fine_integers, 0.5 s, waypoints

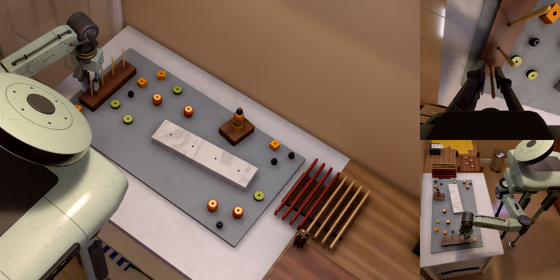R 561 305 96, 0 0 -100, 38 -93 0, 20. Base. Camera -278 -679 1649, 48 30 -82, 60 -80 6
56147,30464,9571,-30811,-6017,-3,1991,0,0,0

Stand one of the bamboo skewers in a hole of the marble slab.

56180,30453,9601,-30814,-6011,-17,0,-16,13,0
